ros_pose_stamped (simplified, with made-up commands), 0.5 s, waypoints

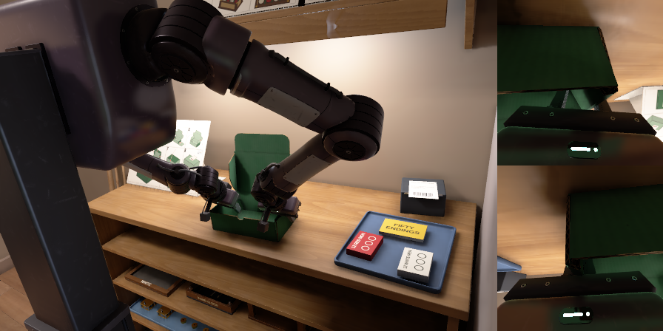R 479 -169 829, 63 2 -78, -2 100 0, 9. L 472 39 836, 64 12 -76, -2 99 14, 43. Base. Camera -371 -579 1368, 79 50 -35, 49 -86 -12
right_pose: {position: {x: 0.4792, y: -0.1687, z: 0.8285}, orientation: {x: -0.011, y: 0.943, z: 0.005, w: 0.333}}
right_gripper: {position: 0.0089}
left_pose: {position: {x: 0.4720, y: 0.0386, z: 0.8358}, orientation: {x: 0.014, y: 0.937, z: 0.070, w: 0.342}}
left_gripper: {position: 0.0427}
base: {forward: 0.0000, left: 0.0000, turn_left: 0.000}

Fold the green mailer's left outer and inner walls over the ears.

right_pose: {position: {x: 0.4792, y: -0.1696, z: 0.8206}, orientation: {x: -0.013, y: 0.940, z: 0.005, w: 0.341}}
right_gripper: {position: 0.0000}
left_pose: {position: {x: 0.4719, y: 0.0492, z: 0.8351}, orientation: {x: 0.012, y: 0.937, z: 0.067, w: 0.341}}
left_gripper: {position: 0.0353}
base: {forward: -0.0001, left: 0.0001, turn_left: 0.000}
